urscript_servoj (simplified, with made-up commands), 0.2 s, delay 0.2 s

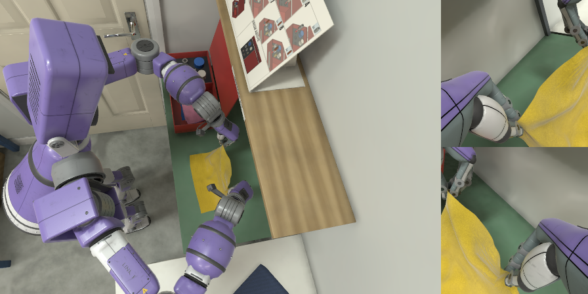R joints 126 80 -105 117 82 -51 34, 472 -278 162, -13 18 -97, 98 17 -10, 0, tips 14 41 125, 21 52 126, 3 50 127, -13 47 121. L joints 107 15 -81 91 64 -69 42, 525 -97 164, -13 -1 -99, -80 59 10, 0, tips 15 -44 124, 22 -51 126, 6 -48 125, -13 -47 121. Torso joints 422. Base. Camera 259 -389 1113, 24 28 -93, 89 -43 11
right: servoj([2.1996, 1.3920, -1.8326, 2.0353, 1.4348, -0.8941, 0.5884])
right: rq_move(255)
right: set_thumb([0.014, 0.041, 0.125])
right: set_index([0.021, 0.052, 0.126])
right: set_middle([0.003, 0.050, 0.127])
right: set_ring([-0.013, 0.047, 0.121])
left: servoj([1.8758, 0.2693, -1.4178, 1.5947, 1.1217, -1.2078, 0.7377])
left: rq_move(255)
left: set_thumb([0.015, -0.044, 0.124])
left: set_index([0.022, -0.051, 0.126])
left: set_middle([0.006, -0.048, 0.125])
left: set_ring([-0.013, -0.047, 0.121])
set_torso([0.422])
set_base([0.000, 0.000, 0.0000])

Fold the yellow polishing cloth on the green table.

right: servoj([2.1384, 1.3505, -1.8994, 1.9361, 1.3707, -0.6892, 0.5588])
right: set_thumb([0.021, 0.082, 0.101])
right: set_index([0.019, 0.026, 0.113])
right: set_middle([0.006, 0.035, 0.118])
left: servoj([1.8049, 0.2484, -1.4373, 1.4972, 1.0203, -1.0638, 0.6921])
left: set_thumb([0.021, -0.082, 0.101])
left: set_index([0.018, -0.025, 0.113])
left: set_middle([0.005, -0.037, 0.119])
set_base([0.000, 0.000, -0.0004])
